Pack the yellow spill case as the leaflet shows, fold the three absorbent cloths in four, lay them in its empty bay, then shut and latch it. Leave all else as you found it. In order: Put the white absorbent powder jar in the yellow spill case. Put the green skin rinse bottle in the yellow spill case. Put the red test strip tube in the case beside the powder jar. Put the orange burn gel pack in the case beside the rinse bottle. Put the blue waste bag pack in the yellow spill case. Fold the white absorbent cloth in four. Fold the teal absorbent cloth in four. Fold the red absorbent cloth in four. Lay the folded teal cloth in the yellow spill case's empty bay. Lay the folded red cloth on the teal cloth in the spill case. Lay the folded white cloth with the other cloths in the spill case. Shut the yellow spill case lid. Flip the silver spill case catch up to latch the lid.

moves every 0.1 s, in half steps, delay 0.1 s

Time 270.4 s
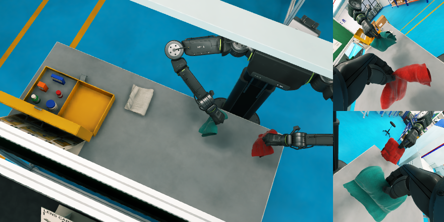C568 R603915403497600502589503454001t514534603i519548605m506547605r492536547l482535543e541841464 L671916374496600501595504470000t515467605i519454606m507456604r492464547l482465543e757834360

hold
hold
hold
hold
B500499500
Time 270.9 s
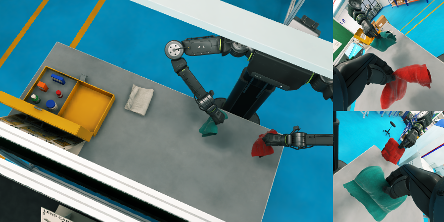C568 R603915403497600502589503454001t514534603i519548605m506547605r492536547l482535543e541841464 L671916374496600501595504470000t515467605i519454606m507456604r492464547l482465543e757834360

B500496500
B500491500
B500485500
B500480500
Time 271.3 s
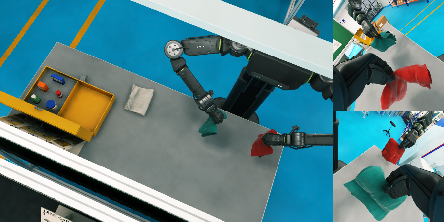C568 R602915403497600502589504454001t514534603i519548605m506547605r492536547l482535543e539841465 L669916375496600501595504470000t515467605i519454606m507456604r492464547l482465543e755834361

B501475500
B501470500
B501465500
B500461500
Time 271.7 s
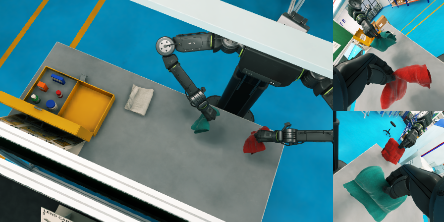C568 R591915408497600502589504454001t514534603i519548605m506547605r492536547l482535543e530841469 L658916379496600501595504470000t515467605i519454606m507456604r492464547l482465543e745834365

B501457501
B501452501
B501448500
B501445500
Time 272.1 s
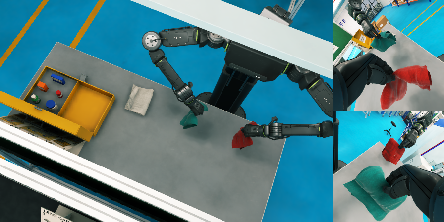C568 R573915415497600502589504454001t514534603i519548605m506547605r492536547l482535543e513841476 L641916387496600501595504470000t515467605i519454606m507456604r492464547l482465543e729834372

B501442500
B501439500
B501437500
B501435501
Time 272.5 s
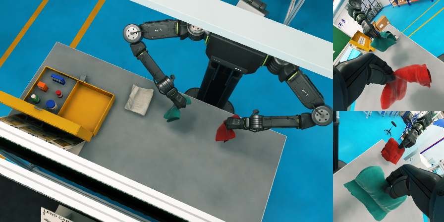C568 R550915425497600502589504454001t514534603i519548605m506547605r492536547l482535543e491841485 L618916396496600501595504470000t515467605i519454606m507456604r492464547l482465543e706834382

B501432501
B501431500
B501430500
B501429500
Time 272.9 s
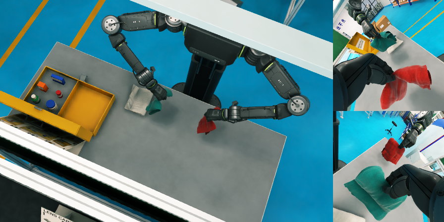C568 R523915436497600502589503454001t514534603i519548605m506547605r492536547l482535543e464841496 L591916408496600501595504470000t515467605i519454606m507456604r492464547l482465543e680834393

B502429501
B502430501
B501430500
B501431500
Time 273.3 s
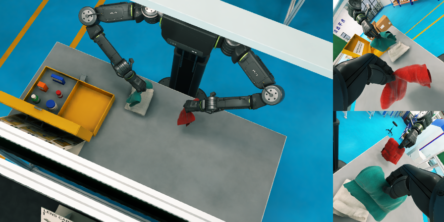C568 R495915448497600502589503454001t514534603i519548605m506547605r492536547l482535543e436841508 L563916419496600501595504470000t515467605i519454606m507456604r492464547l482465543e653834405

B501432500
B501434500
B501436500
B501439501
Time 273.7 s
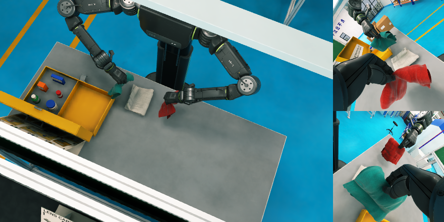C568 R469915459497600502589503454001t514534603i519548605m506547605r492536547l482535543e410841519 L537916431496600501595504470000t515467605i519454606m507456604r492464547l482465543e626834416

B501441501
B501445500
B501448500
B501452500
